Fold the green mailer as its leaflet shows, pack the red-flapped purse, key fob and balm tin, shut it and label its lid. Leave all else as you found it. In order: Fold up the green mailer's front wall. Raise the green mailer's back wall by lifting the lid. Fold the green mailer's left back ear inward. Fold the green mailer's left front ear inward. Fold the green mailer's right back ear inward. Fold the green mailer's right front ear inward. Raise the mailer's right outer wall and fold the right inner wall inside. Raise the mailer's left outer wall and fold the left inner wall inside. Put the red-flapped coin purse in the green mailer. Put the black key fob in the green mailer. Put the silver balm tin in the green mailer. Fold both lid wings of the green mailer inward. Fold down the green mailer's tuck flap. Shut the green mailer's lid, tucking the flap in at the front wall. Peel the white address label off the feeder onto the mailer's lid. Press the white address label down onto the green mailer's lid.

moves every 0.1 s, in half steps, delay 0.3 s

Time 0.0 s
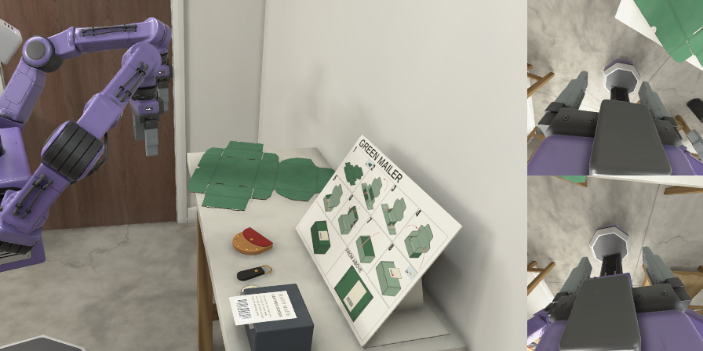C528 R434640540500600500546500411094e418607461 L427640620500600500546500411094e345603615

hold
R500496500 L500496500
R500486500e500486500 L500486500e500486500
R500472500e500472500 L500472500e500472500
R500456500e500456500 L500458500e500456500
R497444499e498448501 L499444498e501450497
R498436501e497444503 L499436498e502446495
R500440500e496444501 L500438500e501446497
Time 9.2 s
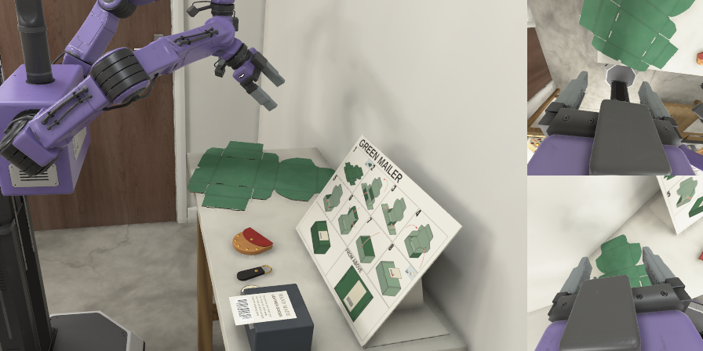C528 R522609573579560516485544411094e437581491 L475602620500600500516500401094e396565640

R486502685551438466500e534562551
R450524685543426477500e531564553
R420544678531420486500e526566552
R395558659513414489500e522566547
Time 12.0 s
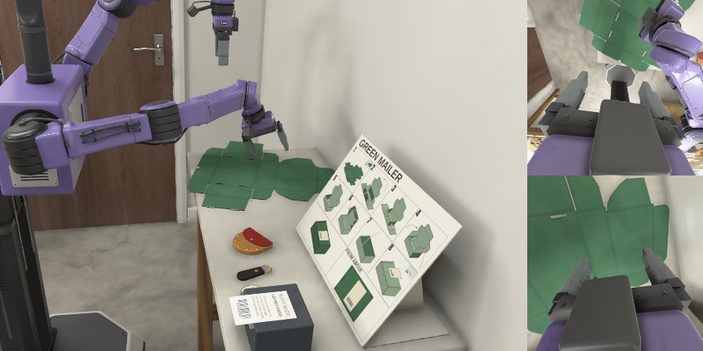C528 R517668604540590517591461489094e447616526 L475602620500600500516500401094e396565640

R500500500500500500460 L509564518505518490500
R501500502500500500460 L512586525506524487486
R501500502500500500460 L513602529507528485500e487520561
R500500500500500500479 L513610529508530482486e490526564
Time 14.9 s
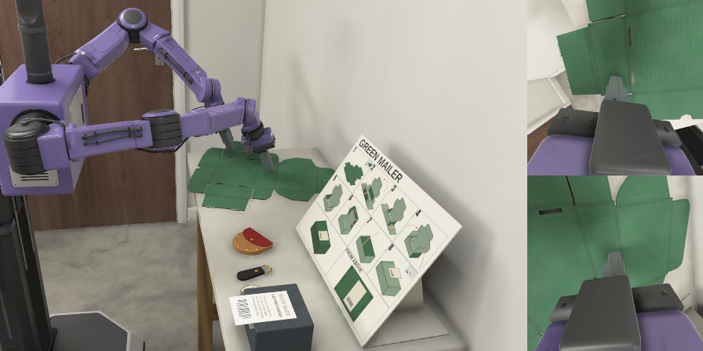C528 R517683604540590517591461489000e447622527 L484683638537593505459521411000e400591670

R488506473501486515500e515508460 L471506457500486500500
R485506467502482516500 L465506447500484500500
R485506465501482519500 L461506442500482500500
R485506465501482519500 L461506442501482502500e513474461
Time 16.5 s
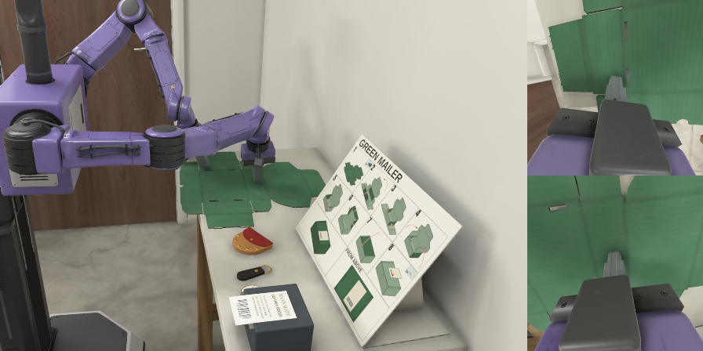C528 R506685587502597523597493523000e452626510 L464685607534592518492522403000e408576644

hold
hold
hold
Le505520526
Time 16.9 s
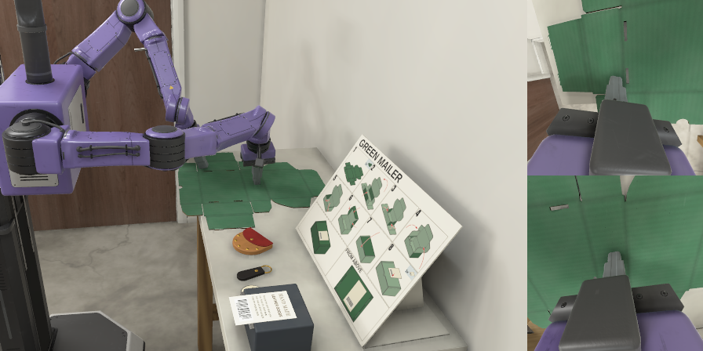C528 R506685586501597522597494523000e452626510 L464685607533592518492522403000e408576644

Le510538550
Le513554563
R502506499 L500500500e510554560
R502508499 L500482500e497530544
R502510499 L494464496499500498500e484502525
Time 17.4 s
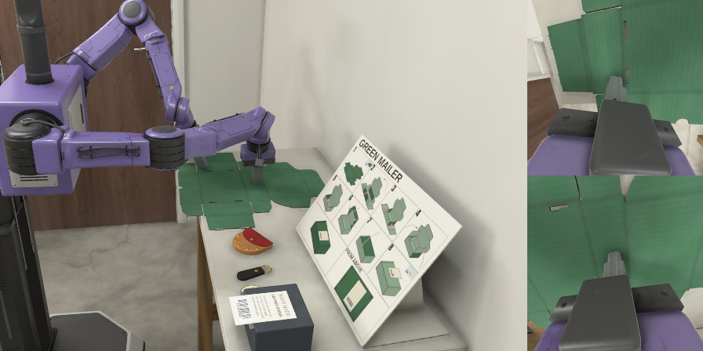C528 R506685586501597522597494523000e452626510 L464685606533593518492522403000e409581650

L472450476503502492500e477470496
L443452455506504487500e475450469
L418460437510506481500e480438441
L411472429511508479500e485438416
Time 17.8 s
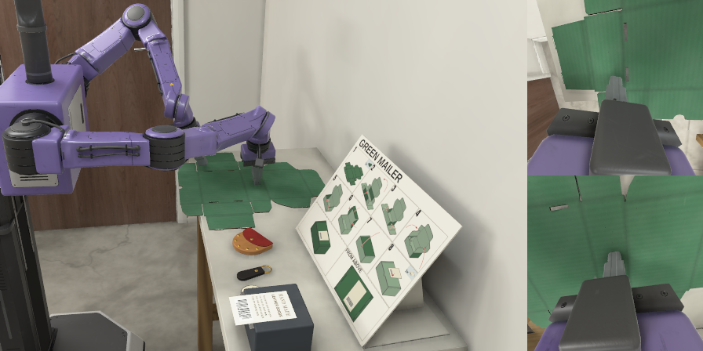C528 R506686586501597522597494523000e452626510 L462680605535592518492522403000e407583655

L413492422512506476500e497446384
L420516417512504476500e509460353
L437542417512502476500e521486330
L455562427510502477500e528512325
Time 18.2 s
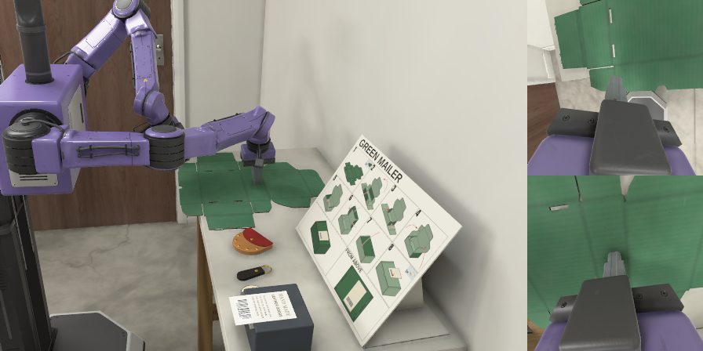C528 R506686586501597522597494523000e452626510 L447674593547585523492530405000e405572642

L481580449508502482500e532538347
L503588473505502485500e545560391
R502510499 L524580491505500490500e554572443
L537562501502500493500e555570488
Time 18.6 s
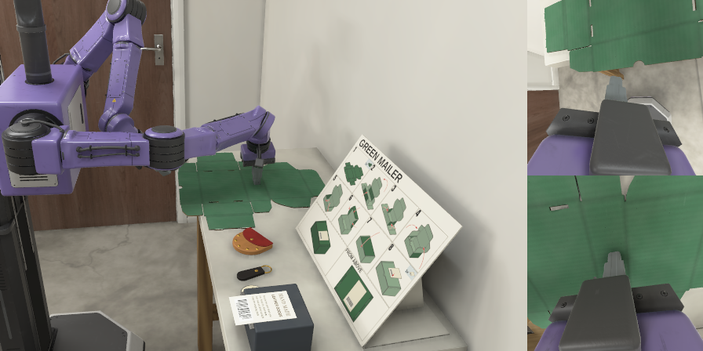C528 R506686586501597523597494523000e452626510 L438683580559576528496538407000e409572612

L544538505e546554521
L544514509e528530534
L535486508e508502538
L526462505500500500500e493480537
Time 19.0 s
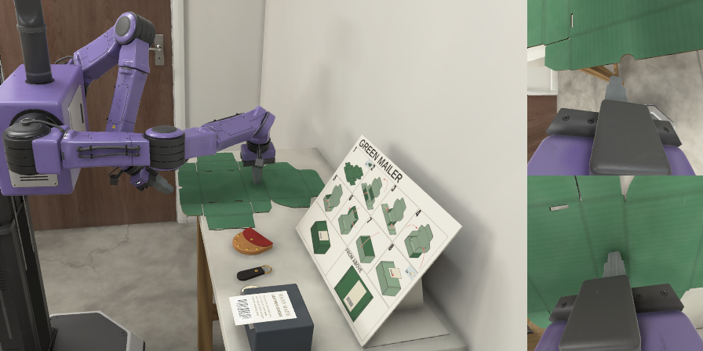C528 R506686586501597522597494523000e452626510 L443695579563572530498540408000e418584606

L522436502e478462543
L523418504e462446542
L532406505e454442549
L541404506e455448556
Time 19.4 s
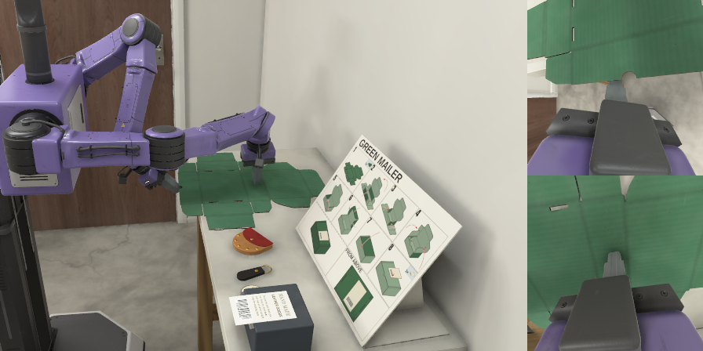C528 R506686586501597522597494523000e452626510 L448690580563572530498540408000e418582613

L546406508e461462562
L550408509e467472560
L560414512e474482557
L566420511e480490550
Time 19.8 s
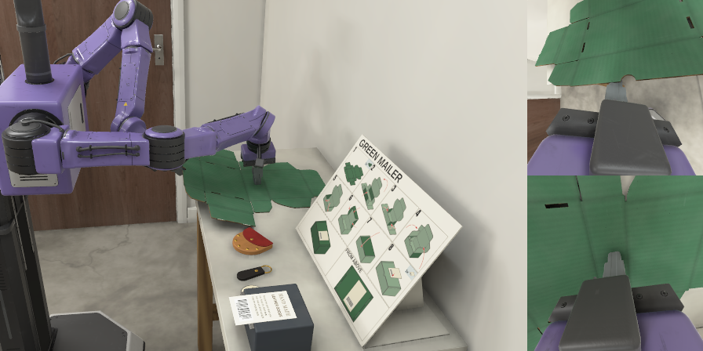C528 R507685586501597523597493523000e452626510 L453674581563572529498540408000e410573622

L573426513e488498543
L576434514e496504536
L576446514e504508526
L571458514e507512519
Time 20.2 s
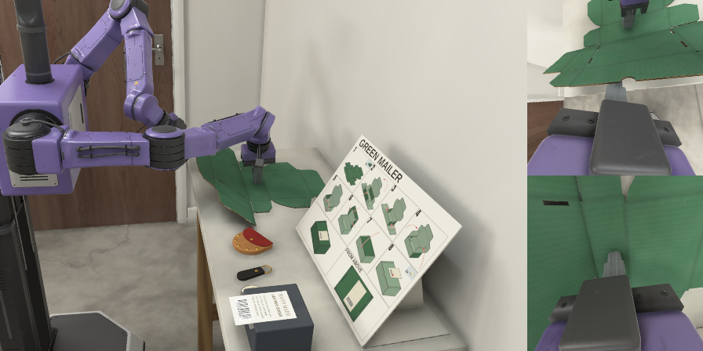C528 R507685586501597522597493523000e452626510 L463659583563572529498540408000e406570631

L562470511e509512512
L546480508e507510508
L513496501e503502501
L477514496e496494495
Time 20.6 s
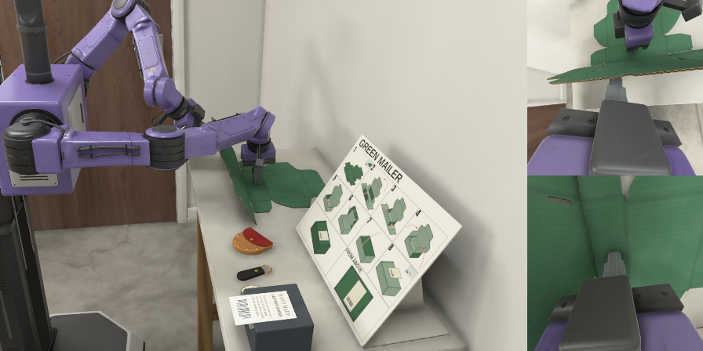C528 R507685586501597522597493523000e452626510 L475651585563572529497540408000e407572635

L443534490e491488486
L424550486e492486478
L418564486e496490467
L418576486e505496457
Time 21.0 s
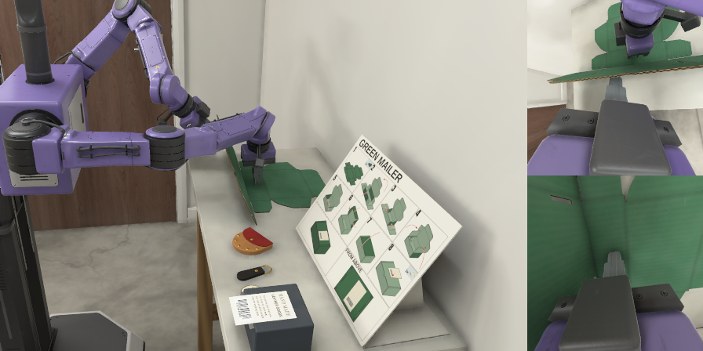C528 R507685586501597522597493523000e452626510 L474652585563572529498540408000e407572635

L425586488e514504448
L434594489e522514440
L445600489e531526435
R499506498 L452606492e542540435
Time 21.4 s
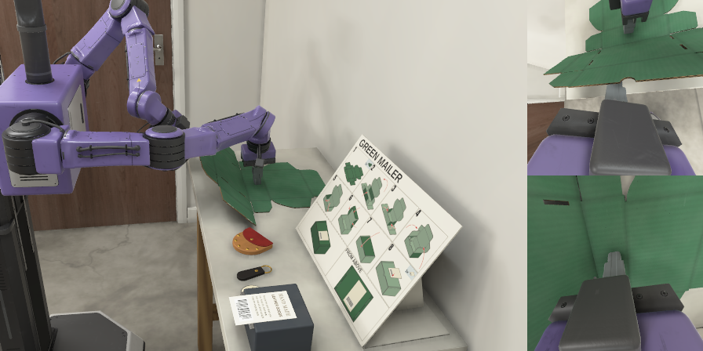C528 R507685586501597522597493523000e452626510 L459664582563572530498540408000e407571628

R500492500 L461604493e548554441
R494476500501500502512 L466598494e545556444
R471462502499502503500 L473580495e534550453
R443458507498506505518 L477558496
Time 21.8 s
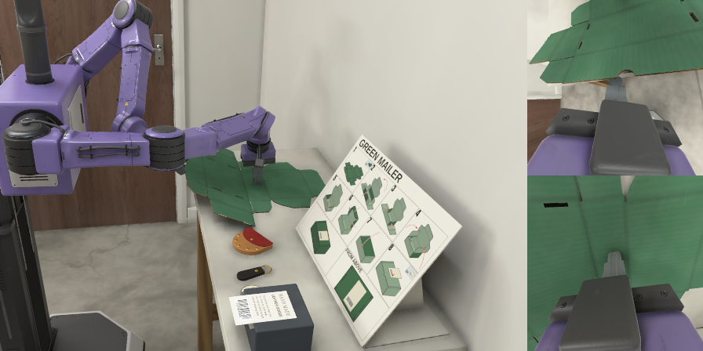C528 R506685586501597522597494523000e452626510 L450682581563572530498540408000e414577617

R417472512498508507500e503476463 L486532497
R411490512497508508506e502486465
R423506510498506507500
R443518509498504505500
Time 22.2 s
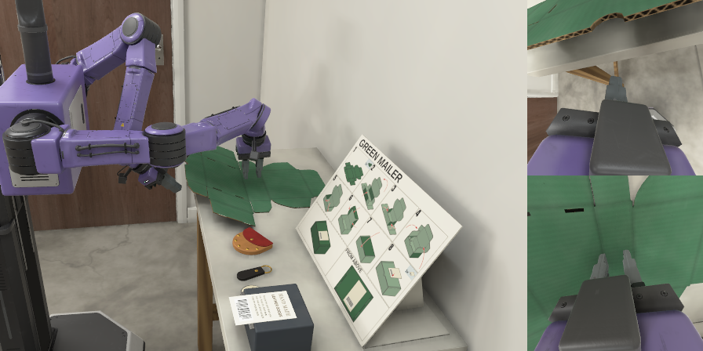C528 R499679587499598522598496521029e452621506 L446693580563572530498540408000e419584609

R467528504
R484534502
R496536500
R500532500
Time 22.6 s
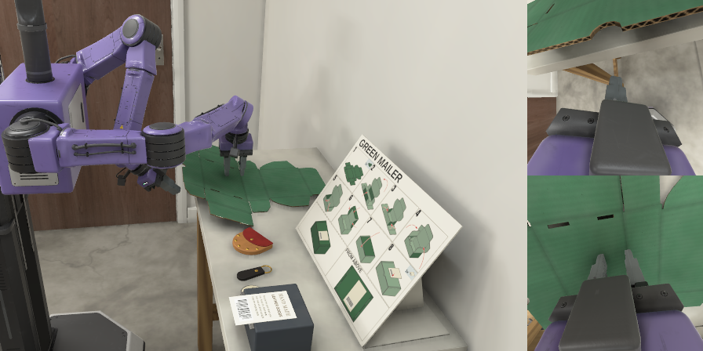C528 R488682588497598520598499518035e452621502 L446694580563572530498540408000e419584609

R500522500
hold
hold
L503502501
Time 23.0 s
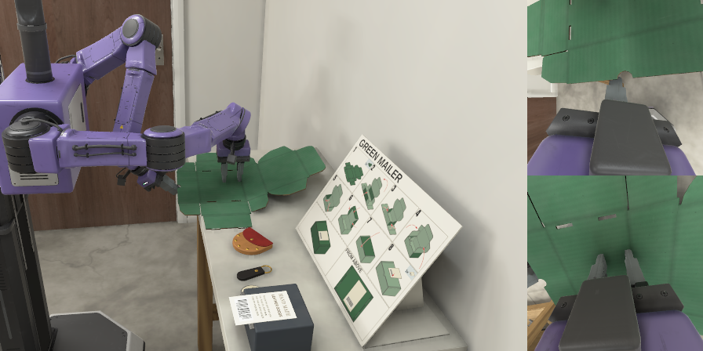C528 R487686588497598521598499518035e452623502 L446694580563572530498540408000e419584609

hold
hold
L503502501
L504502500
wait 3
L501486504500502500500
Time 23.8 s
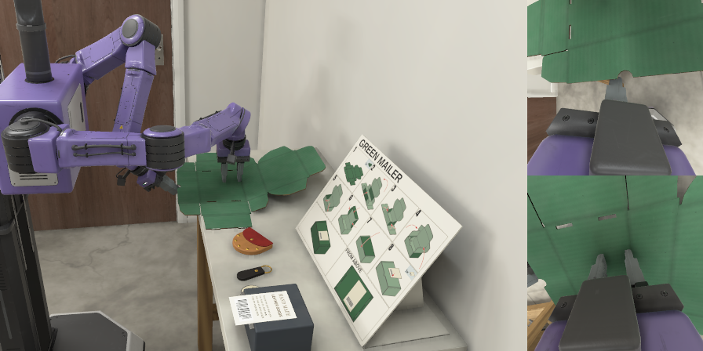C528 R487686588497598520598499518035e452623502 L446694580563572530498540408000e419584609

L503472507
L510452509499502503500e480470550
L521440509498502505500e477468564
L538434509498500505500e476470573
L551438511498500505500e481478569
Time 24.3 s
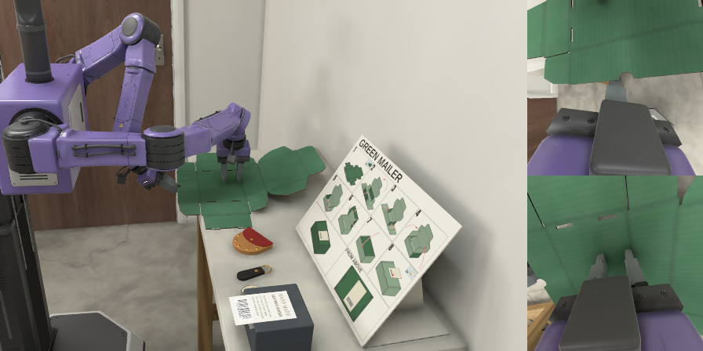C528 R487686588497598520598499518035e452623502 L446691581563572529497540408000e417581612

L564452512498500505500
L573468513498500505500
L580492515498500505500
L578512515498500507500e523532532
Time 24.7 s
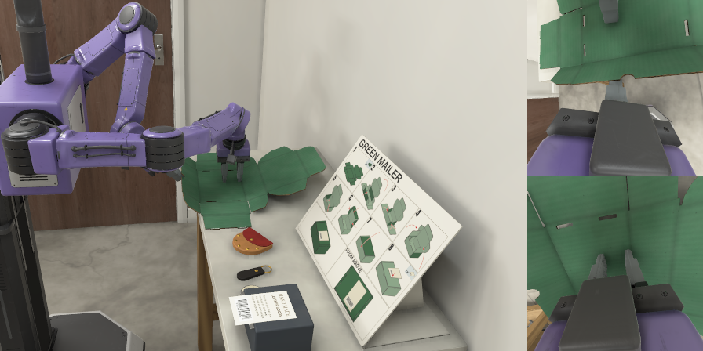C528 R487686589497598521598499517035e452623502 L451680582560575527495538408000e414577624

L564528510497500508500
L544532509
L514512503
L489488500501500497500
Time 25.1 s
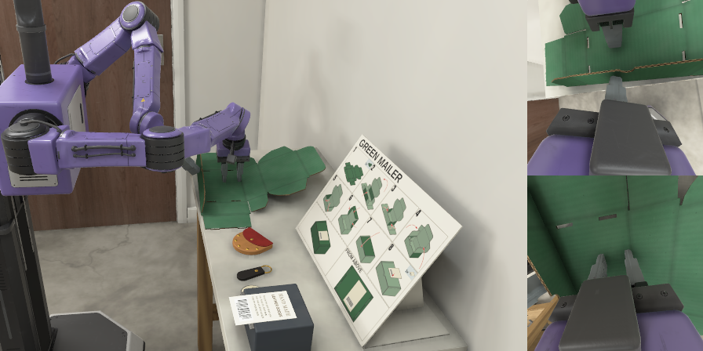C528 R487686589497598521598499517035e453623502 L463679584557578526493536407000e417581630

L464478494504500494500
L444476493e477468483
L437464496499500503500e469466508
L443452502492498514500e463470544
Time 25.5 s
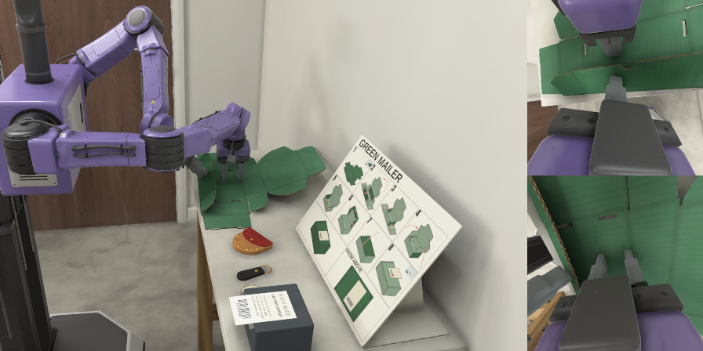C528 R487686589497598521598499517035e452623502 L465679584557578525493536407000e416580630

L461442515484494521500e458480580
L479446525474488523500
L502462533468482518500
R500512500 L519480538464476513500
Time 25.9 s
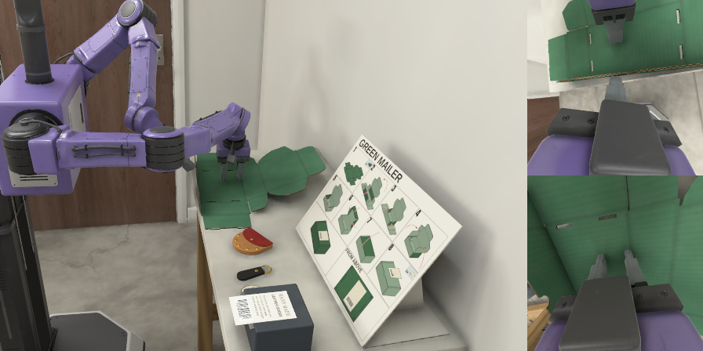C528 R487686589497598521598499517035e453623502 L454673583555580524492534406000e410575635

R496496501 L527494539466474511500
R494480500500504500504 L530498540465472509500
R492474501500516500500 L529498538464472507500
R491474499501530497500 L526496540464472507500e474542574
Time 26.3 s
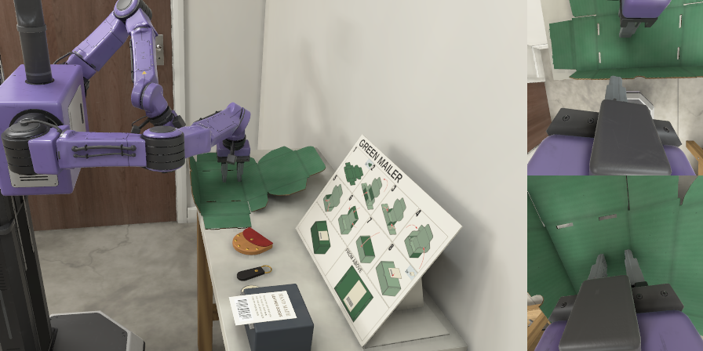C528 R487686589497598520598499517035e452623502 L454666589544589514500515401000e404577652

R489486500501540497503 L525496538463472505500
R493494498501544497506e499486485 L527496539464472507500
R495498498502544499500 L529498538464472507500
R496500495501544497503 L531498537464472507500
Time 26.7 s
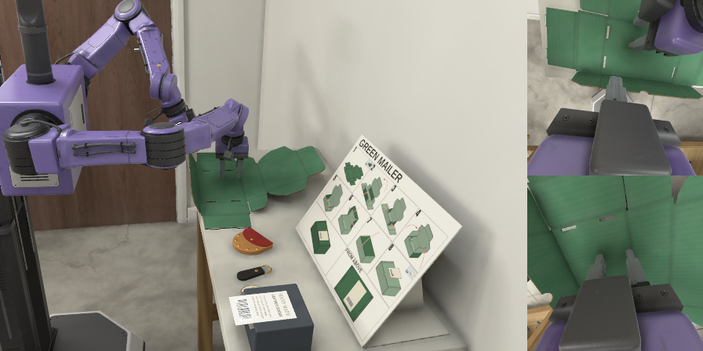C528 R485682589500598521600499506042e452619500 L459666596539592501517494402000e400584665

R494498496501544497500 L529496538463474505500
R492500497501544497503 L529496536463474505500
R492498497501544497500 L531494537463474505500
R492500497501544497503e497478503 L534496539464474507500
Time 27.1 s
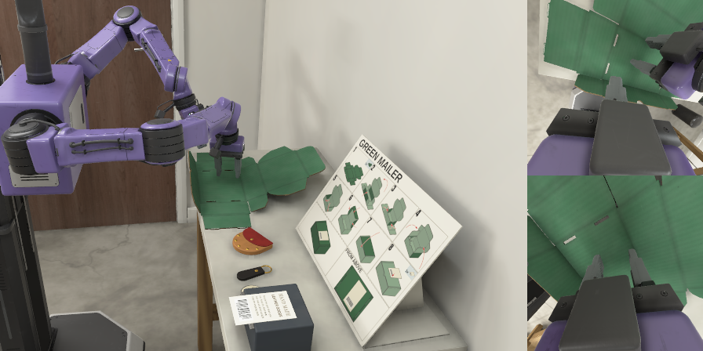C528 R485682588507598521598497479048e452615499 L465665603536592487534474410000e394591674

R494500496501544497500 L544498543463476505500e477550534
R494500496501544497503 L554500546462478501500
R492500497502544495500 L572506550460484496500
R493498498503544492505 L589512554460492490500
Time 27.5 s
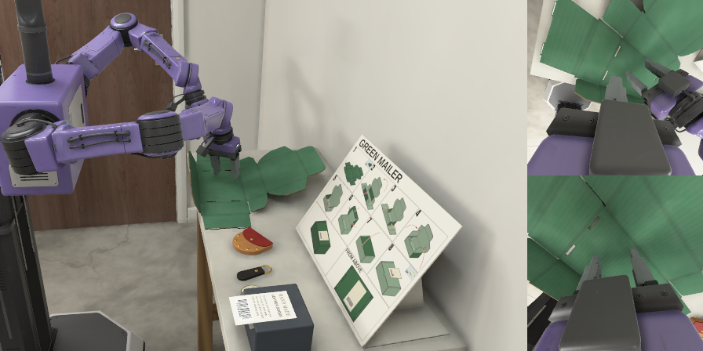C528 R483681588514597519589496454054e451611499 L470664609536589472548457424000e389598681

R491500499508542488500e494474502 L604518555464500484500
R493502498511540485504e493474498 L612524552468506478500
R493502498513538482500 L617526550471510475500
R492502497514538482504 L616526548471512475500
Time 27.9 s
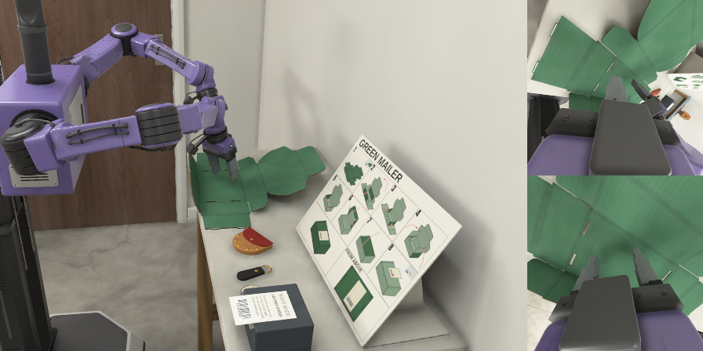C528 R482681587522596515573494432062e450606500 L483665618540579454553439441000e390608684

R491500499514538482500e491474510 L613528545471512475500
R489502500514538482504e492478514 L606536537472512476500
R491502499514538480500 L590552517475512479500
R490500497514536480505 L574566498480512482500
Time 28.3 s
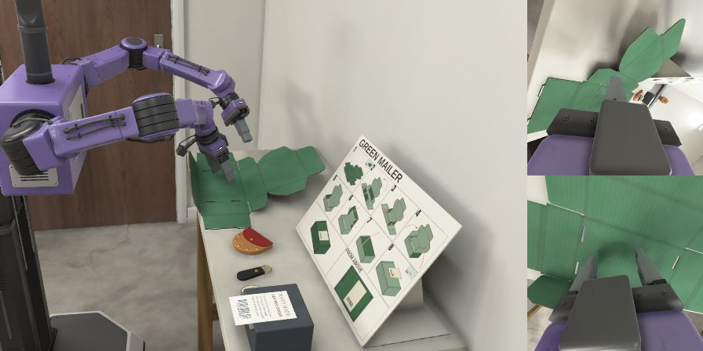C528 R481682587536592516554494416070e449601500 L503670627547564439540423451000e399621681

R490500497514536480500 L553564487484510487500
R488500496513534482500 L537552484488508490500
R481506494510528486500 L519530488
R474512493507520489500e494494524 L508516493
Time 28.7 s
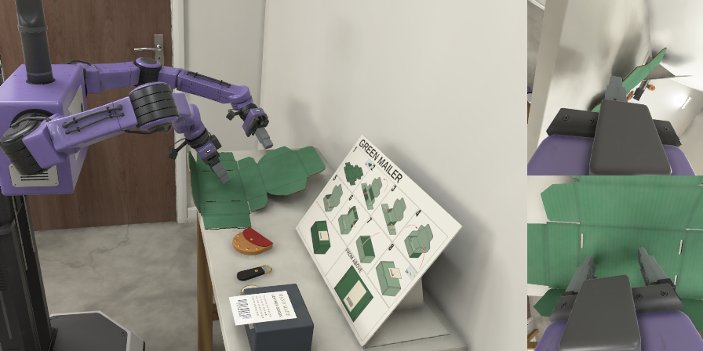C528 R479682587550585514533496406079e447597504 L519679631548549427528413460000e411635670

R474520495
R484526497
R493520498
hold
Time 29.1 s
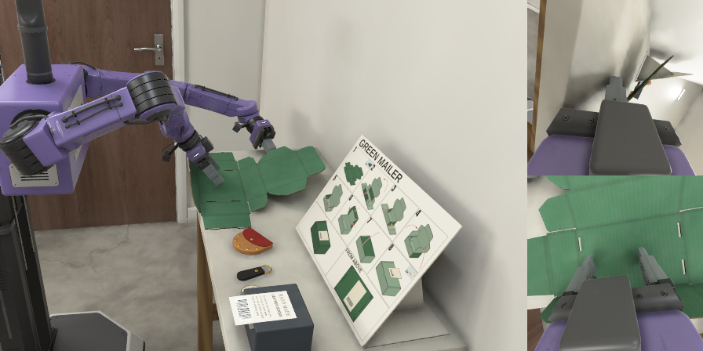C528 R476683586559580510518500402079e445595509 L522684629548544424524410463000e415639665

hold
hold
R497516499
hold
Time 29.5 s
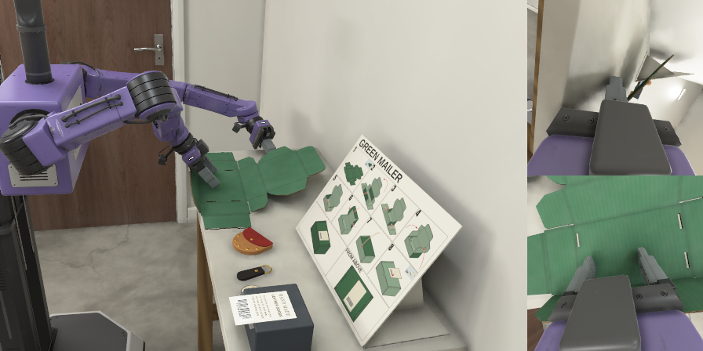C528 R475684586561579510517500401078e445595510 L522684629548544424523410463000e415639665

hold
L506500487
L507500474500502500500
L509500456
L511500449e504506488
L510500452e503506490
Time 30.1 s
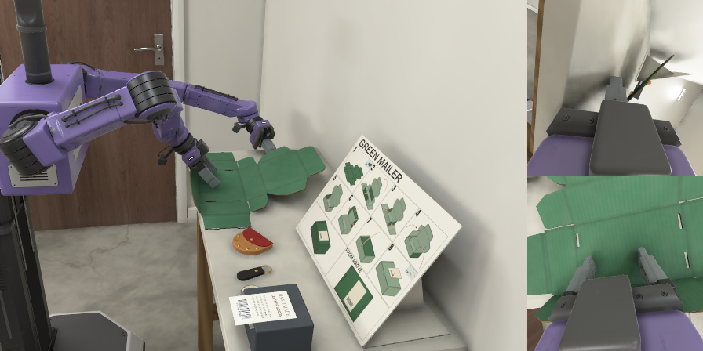C528 R475684586561579510517500401078e445595510 L522684628548544424523410463000e415639664

L509500460e503504492
L504490471494502496500
L500478477489506493500
L495458481479510489500
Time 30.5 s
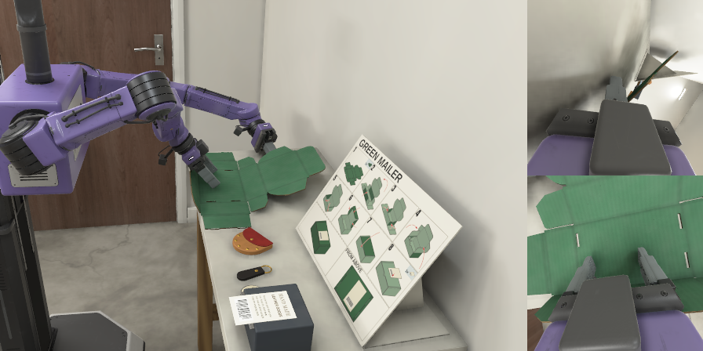C528 R475684586561579510517500401078e445595510 L524684620547544424523410463000e416640663

L488442479474518486500
L474434476472524487500
L462432472474532488500
L448442468479538491500
